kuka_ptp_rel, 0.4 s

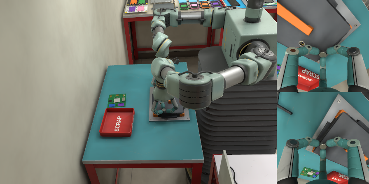R joints 91 13 -93 108 -123 105 150, 410 13 36, 0 0 -100, -5 100 0, 22, tips 0 -19 133, 17 9 132, -17 10 133. L joints 106 45 -114 124 -112 87 -151, 409 206 36, 0 0 -100, -93 36 0, 22, tips 0 19 133, 16 -10 132, -16 -9 133. Torso joints 259. Base. Camera 403 1055 825, 10 -78 -62, -99 -6 -9

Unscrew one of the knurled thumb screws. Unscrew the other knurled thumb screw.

R: PTP_REL {A1 0.07, A2 -0.09, A3 0.02, A4 -0.02, A5 0.07, A6 0.02, A7 0.06}
R: GRIP(16.7)
R: SET_thumb({thumb_x 0.0, thumb_y 4.9, thumb_z 0.2})
R: SET_index({index_x -2.3, index_y -1.5, index_z 0.1})
R: SET_middle({middle_x 4.2, middle_y -2.2, middle_z -0.2})
L: GRIP(16.8)
L: SET_thumb({thumb_x 0.0, thumb_y -4.1, thumb_z -0.1})
L: SET_index({index_x -2.9, index_y 2.0, index_z 0.1})
L: SET_middle({middle_x 3.5, middle_y 1.8, middle_z 0.2})
